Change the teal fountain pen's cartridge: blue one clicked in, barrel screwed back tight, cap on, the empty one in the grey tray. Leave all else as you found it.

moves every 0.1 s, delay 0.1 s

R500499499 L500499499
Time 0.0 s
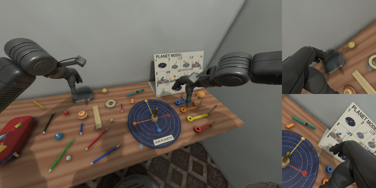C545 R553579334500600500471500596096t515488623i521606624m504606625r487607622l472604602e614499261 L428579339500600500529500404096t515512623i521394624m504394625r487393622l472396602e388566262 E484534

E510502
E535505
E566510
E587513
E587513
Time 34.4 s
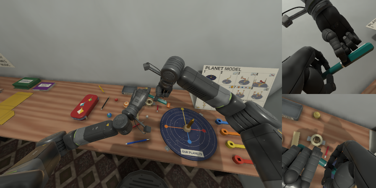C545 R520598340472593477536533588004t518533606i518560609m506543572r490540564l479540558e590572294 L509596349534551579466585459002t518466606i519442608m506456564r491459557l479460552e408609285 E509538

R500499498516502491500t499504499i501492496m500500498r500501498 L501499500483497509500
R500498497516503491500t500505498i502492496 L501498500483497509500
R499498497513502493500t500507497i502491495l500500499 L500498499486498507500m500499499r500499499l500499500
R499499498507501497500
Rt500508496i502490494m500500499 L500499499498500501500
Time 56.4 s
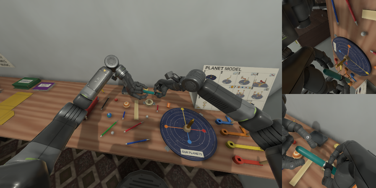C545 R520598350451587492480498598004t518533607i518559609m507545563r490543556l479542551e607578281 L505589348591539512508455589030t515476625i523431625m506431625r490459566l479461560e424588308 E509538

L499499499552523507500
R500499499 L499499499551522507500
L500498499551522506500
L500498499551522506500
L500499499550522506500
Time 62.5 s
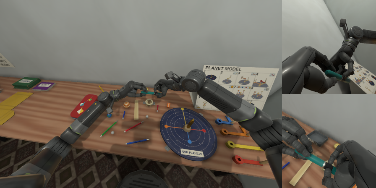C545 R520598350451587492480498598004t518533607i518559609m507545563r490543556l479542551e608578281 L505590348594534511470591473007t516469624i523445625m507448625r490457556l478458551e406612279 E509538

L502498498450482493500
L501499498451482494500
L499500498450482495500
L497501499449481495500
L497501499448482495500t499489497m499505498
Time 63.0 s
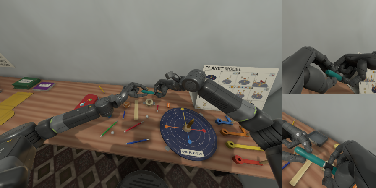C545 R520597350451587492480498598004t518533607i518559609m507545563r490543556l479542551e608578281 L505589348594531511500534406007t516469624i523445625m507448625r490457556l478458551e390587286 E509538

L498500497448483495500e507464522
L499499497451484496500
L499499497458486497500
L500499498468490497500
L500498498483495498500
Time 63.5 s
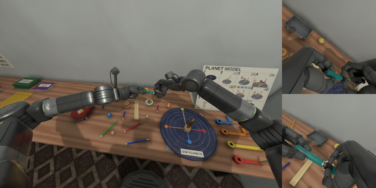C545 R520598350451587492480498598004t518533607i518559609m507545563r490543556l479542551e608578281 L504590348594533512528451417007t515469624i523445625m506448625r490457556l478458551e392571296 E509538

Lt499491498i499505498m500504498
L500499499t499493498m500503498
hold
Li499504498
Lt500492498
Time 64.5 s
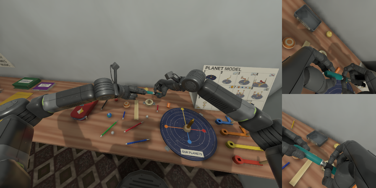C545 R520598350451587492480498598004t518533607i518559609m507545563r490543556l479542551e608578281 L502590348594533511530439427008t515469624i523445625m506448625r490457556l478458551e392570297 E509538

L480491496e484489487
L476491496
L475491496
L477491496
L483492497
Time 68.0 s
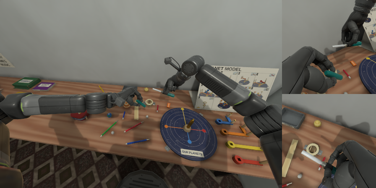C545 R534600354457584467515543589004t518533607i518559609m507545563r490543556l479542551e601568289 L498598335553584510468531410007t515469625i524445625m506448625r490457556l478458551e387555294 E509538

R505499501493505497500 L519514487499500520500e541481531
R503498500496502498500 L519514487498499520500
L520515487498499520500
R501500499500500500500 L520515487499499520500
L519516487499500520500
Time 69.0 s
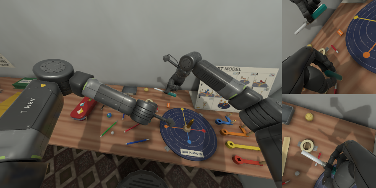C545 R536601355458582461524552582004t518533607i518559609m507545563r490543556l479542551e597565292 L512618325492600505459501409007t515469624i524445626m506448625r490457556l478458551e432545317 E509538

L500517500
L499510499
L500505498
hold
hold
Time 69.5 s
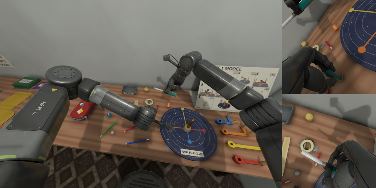C545 R536600355458582461524552582004t518533607i518559609m507545563r490543556l479542551e597565291 L513627324491600505459501409007t515469624i524445625m506448625r490457556l478458551e434551318 E509538

L499499500
hold
hold
R499499500 L499499500
hold
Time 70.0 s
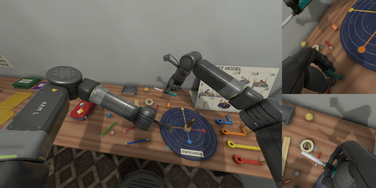C545 R536600355458582461524552582004t518533607i518559609m507545563r490543556l479542551e597565291 L513627324491600505459501409007t515469624i524445625m506448625r490457556l478458551e434551318 E509538

hold
Lt499493498i499505498m500503499l500500501
Lt500497499i500502499m500501499
Lt500501500i500499500m500500499l500500499
Lm500499500l500500499
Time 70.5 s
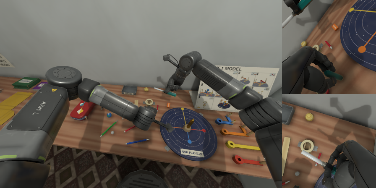C545 R536600355458582460524552582004t518533607i518559609m507545563r490543556l479542551e597565292 L512627325491600505459501409008t515469624i524445625m506448626r490457556l478458551e434551318 E509538

L499499499t500501500i500498500m500498500
Lt500502500i500498500m500498500
Lt500503500i500496500m500496500
Lt500508500i500489500m500486500r500501504l501501503
Li500489500m500485500
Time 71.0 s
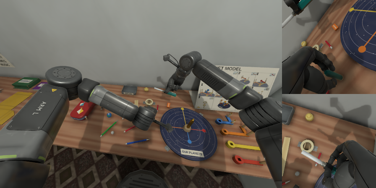C545 R536600355458582461524552582004t518533607i518559609m507545563r490543556l479542551e597565292 L512627324491600505459501409015t515473625i524441625m506444625r490457556l477458550e434551318 E509538

Lt500503500r500503504l501502506
Lt500499500r500501505l501501503
Lr500501505l501502503
Lt500498500r500500504l501501503
L500491499t500504500i500495500m500495500
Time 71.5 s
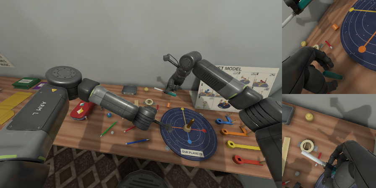C545 R536600355458582461524552582004t518533607i518559609m507545563r490543556l479542551e597565292 L512627324491600505459501409031t515476625i524431625m506430625r490460564l479461556e434551318 E509538

L500478499t500510500i500489500m500489500r500500502e497484499
L500468499t500514500i500486500m500486500r500500501l500500501e495477498
L499465499e494477497
L499474499e496484497
L499487499l500499501
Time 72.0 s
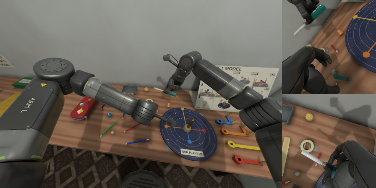C545 R536600355458582461524552582004t518533607i518559609m507545563r490543556l479542551e597565292 L512615324492600505459501409057t515489625i524417626m506416625r490460566l479462559e432544317 E509538

hold
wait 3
L500499499
hold
L500499499
hold
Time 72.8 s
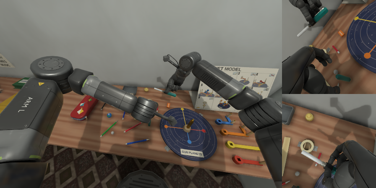C545 R536601356458582461524552582004t518533607i518559609m507545563r490543556l479542551e597566292 L512614325491600505459501409059t515490625i524416625m506416625r490460566l478461560e432542317 E509538

hold
Li500499500
Lt500503500i499496500m500506498
L500499499t500510501i496489501m499525487
Lt500517500i494483500m499536469
Lt500518498i494483498m500532455
Li495490497m501517464
Lt500506498
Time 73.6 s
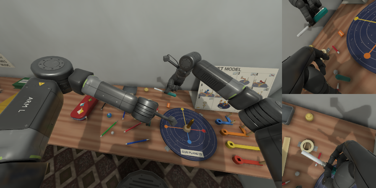C545 R536601356458582461524552582004t518533607i518559609m507545563r490543556l479542551e597566292 L512614325491600505459501409066t515506625i518399625m505451595r490460566l478461560e432542317 E509538

Lm501501493
hold
hold
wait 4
L499496499501500499500t500490501i499503500
L499492498503500498500t500485501i499509500
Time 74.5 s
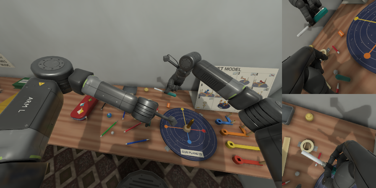C545 R536601356458582461524552582004t518533607i518559609m507545563r490543556l479542551e597566292 L512614325491600505459501409069t515512623i516399625m506457574r490460566l478461560e432542317 E509538

L499487498506500497500t500484498i499510500
L499485499509501496500t500487492i500506499
L499485503510501495500t501486483i501507491
L500488507510501495500i501510484
L500490512510500495500t501490490i501511483
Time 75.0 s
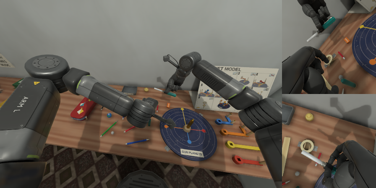C545 R536601356458582461524552582004t518533607i518559609m507545563r490543556l479542551e597566292 L513608326498598518459516410037t516487613i515414622m506457574r490460566l478461560e430541316 E509538

L500492514510500495500t501489496i501510489
L500493515510501495500t501489499i501510496e494501499
L500493515510501495500t501490499i501510499
L500493515510501495500t500499500i500501500
L500493515510500495500t499502499i500501499m500500498r500500499l501500499
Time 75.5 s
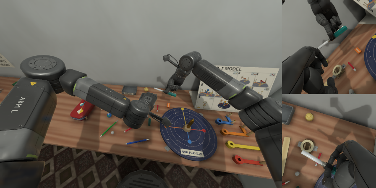C545 R536601355458582460524552582004t518533607i518559609m507545563r490543556l479542551e597565292 L513603334507593535460535415014t517473606i517431607m506457574r490460566l478461560e427541316 E509538

L500494515510500495500t499504500i500504500m499500500r500500501l501500500
L500494515511501495500t500499500i500505500r500500501
L500494515510501495500t501497501m500500501r500500501e495505499
L500493516510501495500t501496500i500502500e496505499
L500493516510501495500i500501500e497506499
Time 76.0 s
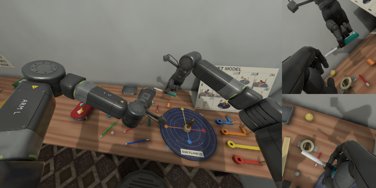C545 R536601356458582461524552582004t518533607i518559609m507545563r490543556l479542551e597566292 L514601343515585551463552423013t517473606i517434608m506457574r490460567l479461560e424545315 E509538

L500494515510500495500t500500499i500503499m500500499r500500499l500500499e496509500
L500494515510500495500t500501500i500501500m500499500l500501500e497509500
L500494515510501495500t500501500i500501500m500499500e497508500
L500494515511501495500t500497499i500503499m500500499r500500499l500500499e497509500
L501494515511501495500t500499500i500501500m500500501r500500501l500499500e498509500
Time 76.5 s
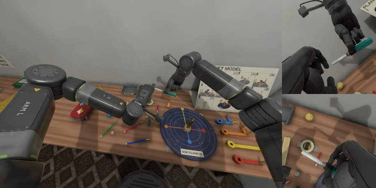C545 R536601355458582460524552582004t518533607i518559609m507545563r490543556l479542551e597565292 L514597352522573565467568435012t517473606i518435607m506456574r490460566l479461560e423548315 E509538

L501494515510500495500t500498499i500503499m500501500r500500499l500499499e499510500
L500494514509501495500t500500501i500499501m500500501r500500501l500500501e499508500
L500495511507501496500
L500496508505500497500
L500497503503500498500
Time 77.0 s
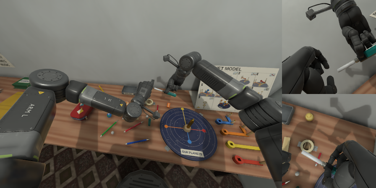C545 R536601355458582460524552582004t518533607i518559609m507545563r490543556l479542551e597566291 L514594360528560575472580446009t517471606i518436608m506457574r490460566l479461560e422552315 E509538

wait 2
L500499499
hold
L503500499
L507501499501500501500
L513502499501499503500
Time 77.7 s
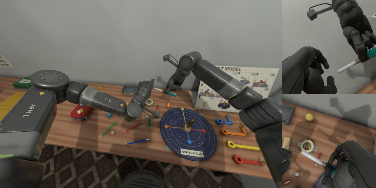C545 R536601355458582461524552582004t518533607i518559609m507545563r490543556l479542551e597565292 L515594360529558576473581448009t517471606i518436608m506456574r490460566l479461560e422553315 E509538

L519504500501499504500e523501506
L521505501501500503500e524502505
L516506504501500502500
L509505505501500501500
L504505505
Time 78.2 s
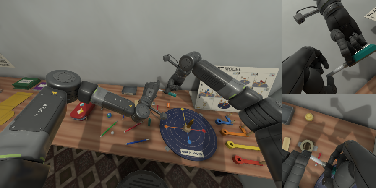C545 R536601356458582461524552582004t518533607i518559609m507545563r490543556l479542551e597566292 L523598362525559577469580449009t517471606i518436608m506456574r490460566l479461560e432555318 E509538

L501502503
hold
hold
Lt500497500i500503500
Lt500495500i500505500
hold
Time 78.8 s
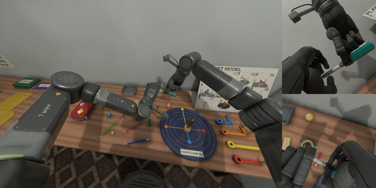C545 R536601356458582461524552582004t518533607i518559609m507545563r490543556l479542551e597566292 L524599363526558577469581449008t517470606i518437608m506456574r490460566l479461560e433556318 E509538

Li501505500
Lt500498500i501505500
Li501505500
Lt500498500i500505500
Lt500502499i500501499
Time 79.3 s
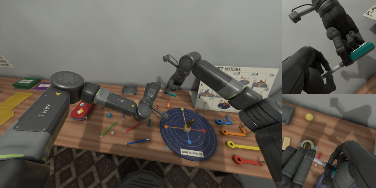C545 R536601356458582461524552582004t518533607i518559609m507545563r490543556l479542551e597566292 L524599363526558577469581449000t517465607i519444608m506456574r490460566l479461560e433556318 E509538

Lt501496497i501505496m500500499r500500498l500500499
Lt501490494i502510493m500500497r500500497l501500497
Lt502485492i503513491
Li503513492m500500497r500500497
Li503514491m500500497r500500497l501500497
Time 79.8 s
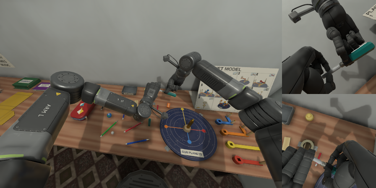C545 R536601355458582460524552582004t518533607i518559609m507545563r490543556l479542551e597566292 L524599363526558577469581449000t518464605i519445607m506456571r490460564l479461557e433556318 E509538

Lt502486493m500500497
Lm500500497r500500497
Lm500500497r500500497l500500498
L498499500
L495498501i503515490m500500497r500499497l500500498
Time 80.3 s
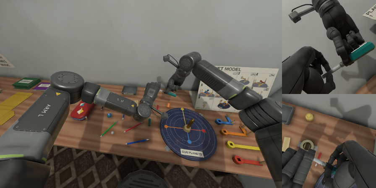C545 R536601356458582461524552582004t518533607i518559609m507545563r490543556l479542551e597566292 L524599363526558577469581449000t518464606i519445608m507456567r490460559l479461554e433556318 E509538

L492498503
L490498504
L489498504m500499498r499499499l500499499
L488497505
L489497505
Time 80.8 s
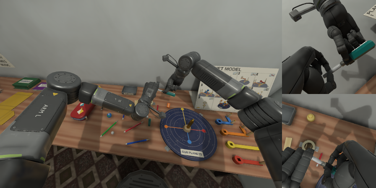C545 R535601356458582461524552582004t519533607i518559609m507545563r490543556l479542551e596565292 L522599364527558577469580450000t520464606i519446608m507456564r490459557l479460552e430556317 E509538

L494498503t500487493r500498499l500499499
Le502496501
hold
hold
hold
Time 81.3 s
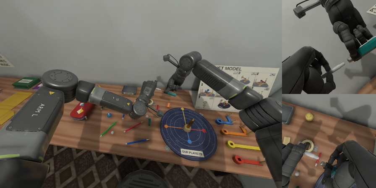C545 R536600355458582460524552582004t518533607i518559609m507545563r490543556l479542551e597565291 L519598365526558577469581449000t518464606i519446608m507455563r490457556l478459551e428554317 E509538

hold
L493498502
L487497504t500489494i502513491l500499500
L488497504t500491496i502511493
Lt500493496i502510493
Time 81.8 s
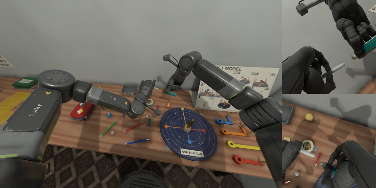C545 R536600355458582461524552582004t518533607i518559609m507545563r490543556l479542551e597565291 L516597367525558577469581449000t518463606i520446608m507455563r490457556l478458551e426554316 E509538

L499499499t500494497i500509494
hold
Lt501494498i502508495
Lt501495498i502507495
L497499502499500501500
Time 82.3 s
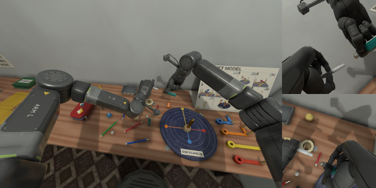C545 R536600355458582461524552582004t518533607i518559609m507545563r490543556l479542551e597565291 L516597367526558577469581449000t517464606i519446608m507455563r490457556l478458551e425554316 E509538

L492497506497501503500
L484498514493502506500t500495498i500506496
L477501521489504510500e480476492
L471505526487504511500e482473491
L468508529486504512500e485473491
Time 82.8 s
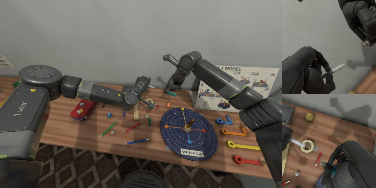C545 R536600355458582461524552582004t518533607i518559609m507545563r490543556l479542551e597565291 L508598374522569569459570442000t517464606i519446608m507455563r490457556l478458551e419548314 E509538

L468511529485505513500e488480492
L468511529484505513500e493483494
L469511529485505513500e501484497
L469513528485505513500e512479500
L476509523488504510500e521478503
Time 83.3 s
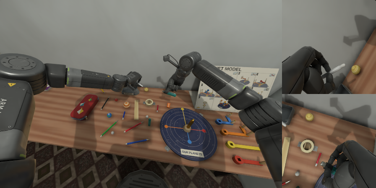C545 R536601355458582461524552582004t518533607i518559609m507545563r490543556l479542551e597566292 L491606388508588546441542431000t517464606i519446608m507455563r490457556l478458551e414538310 E509538

L485504514492502506500e520481503
L492501508495501504500
L493502505496501503500
L493503505497501503500e517490501
L492502506497501504500e512495501
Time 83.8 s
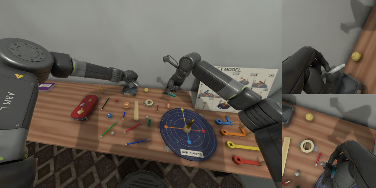C545 R536601356458582461524552582004t518533607i518559609m507545563r490543556l479542551e597566292 L484610395501594535435527429000t517464606i519446608m507455563r490457556l478458551e423529311 E509538

L493502506497501504500e508499501
L493500506497500503500e507502502
Re499501500 L493502505497501503500e502507503
L491504508496501504500e492522505
L487505513493502506500e485539507
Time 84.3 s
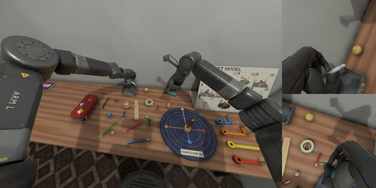C545 R536601355458582461524552582004t518533607i518559609m507545563r490543556l479542551e597565291 L480610398496595530433519429000t517464606i519446608m507455563r490457556l478458551e427528312 E509538

L481508516491503507500e490544508
L481506515492504507500
L485507512493503506500
L491504508495502504500
hold
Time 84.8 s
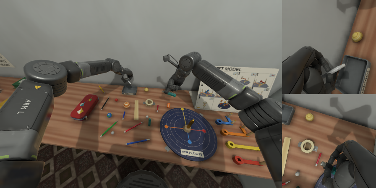C545 R536601355458582461524552582004t518533607i518559609m507545563r490543556l479542551e597566291 L472615405487598516428502430000t517464606i519446608m507455563r490457556l478458551e424545315 E509538

hold
L500498498501500501500
hold
hold
hold
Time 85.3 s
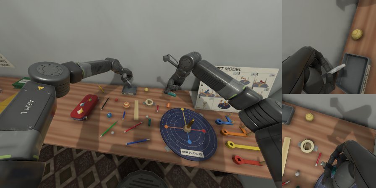C545 R536601355458582461524552582004t518533607i518559609m507545563r490543556l479542551e597566291 L471615406485598516428500431000t517464606i519446608m507455563r490457556l478458551e426546316 E509538

hold
hold
L501498499
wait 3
L501507497500501500500
L502517496500503500500
L502530495500504500500
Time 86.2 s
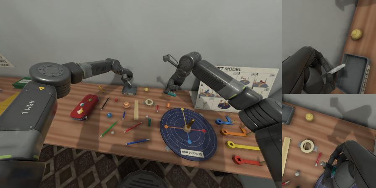C545 R536601355458582461524552582004t518533607i518559609m507545563r490543556l479542551e597566291 L471617406486598516427500431000t517464606i519446608m507455563r490457556l478458551e426547316 E509538

L502538496500505500500
L502539496
L502535497500502500500e510525502
L501525498e510518501
L500519498e508515500
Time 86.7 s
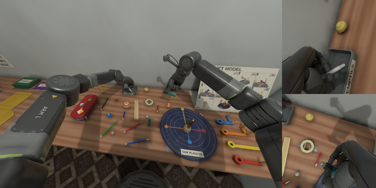C545 R536601355458582460524552582004t518533607i518559609m507545563r490543556l479542551e597565291 L472635404486598516423500436000t517464606i519446608m507455563r490457556l478458551e428559316 E509538

L500510499
L500506498
Rt501525482
hold
hold
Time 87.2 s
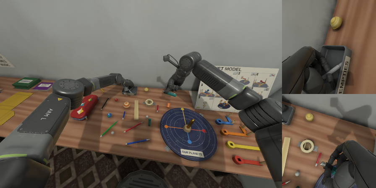C545 R536601355458582461524552582004t518533607i518559609m507545563r490543556l479542551e597566291 L472640404487598516423500436000t517464606i519446608m507455563r490457556l478458551e430563316 E509538

hold
Lt500497498i501505497
Lt500499499i500502499
Lt500501500i500499500
Lt500501500i500498500
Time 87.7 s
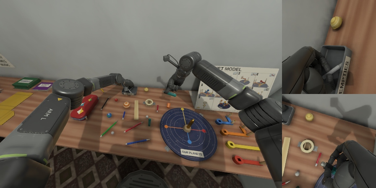C545 R536601355458582461524552582004t518533607i518559609m507545563r490543556l479542551e597566291 L472640404487598516423500436000t517465606i519446608m507455563r490457556l478458551e430563316 E509538

Lt500502500i500498500
Lt500503500i500497500
Lt500505501i499493500m500501503r500501502l500501501
Lt500502500m500500506r500503503l500500503
Lm500500506r500502506l500501503
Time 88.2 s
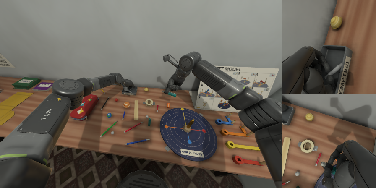C545 R536601355458582461524552582004t518533607i518559609m507545563r490543556l479542551e597566291 L472640404486598516423500436006t517469606i518440608m507456564r490458557l478459551e430563316 E509538

Lm500500506r500501504l501502506
Lm500501505r500500503
L500496499m500501504r500500502l500500503
L501492499m500500502r500500502l500500502
L501484499m500500502r500500502
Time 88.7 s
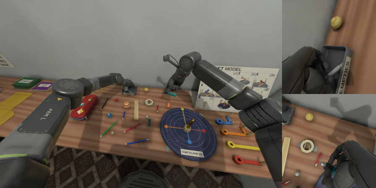C545 R536601355458582460524552582004t518533607i518559609m507545563r490543556l479542551e597566291 L472639405486598516423500436007t517469606i518437608m507457573r490460563l478460558e430563316 E509538

L500476498r500500502l501501502
L500467498r500500502
L500463498r500500502
L500467498e496481499
L500477498e499486500
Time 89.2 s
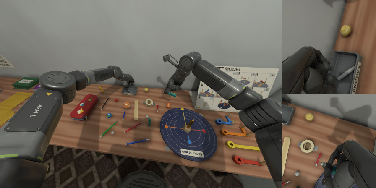C545 R536601355458582461524552582004t518533607i518559609m507545563r490543556l479542551e597566291 L472625405486598516423500436007t517469606i518437608m507457574r490460566l479461560e426555316 E509538

L500488499
L500495499
hold
hold
hold
L500498490501503500500t501502501i500498500
